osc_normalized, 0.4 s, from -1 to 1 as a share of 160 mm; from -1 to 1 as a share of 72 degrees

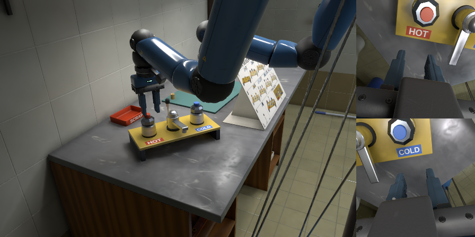R 472 -30 187, 0 0 -100, -25 -97 0, 36. L 531 180 187, -1 0 -100, -25 -97 0, 35. Base. Camera -235 653 601, 71 -54 -45, -63 -78 -5

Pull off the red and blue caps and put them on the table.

[0.383, -0.007, -0.084, 0.001, 0.000, -0.003, 0.24, 0.335, -0.098, -0.085, 0.000, 0.000, 0.000, 0.25, 0.000, 0.000, 0.000]
